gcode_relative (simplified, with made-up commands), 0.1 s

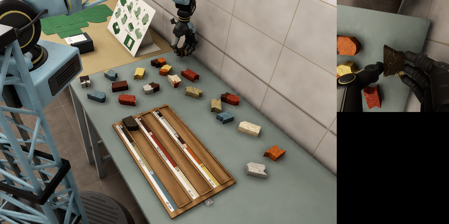R 916 -233 69, 2 -1 -100, 82 -57 2, 39, tips 0 -30 175, 30 32 178, 0 32 178, -30 32 178. Base. Camera -418 -575 889, 70 21 -69, 33 -94 4

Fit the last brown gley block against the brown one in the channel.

G91 G1 X-17.0 Y0.0 Z6.7 A0.0 B0.0 C0.0 S23.9
